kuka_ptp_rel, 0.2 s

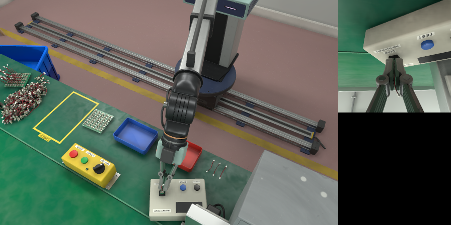R joints -17 90 264 250 -5 -57 11, 1105 307 76, 55 8 -83, -14 99 1, 1. Torso joints 517. Camera 1376 473 786, -55 -31 -78, -49 87 0

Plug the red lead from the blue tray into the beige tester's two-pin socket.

PTP_REL {A1 0.00, A2 -0.15, A3 0.0, A4 0.0, A5 -0.01, A6 0.15, A7 0.02}
GRIP(0.0)
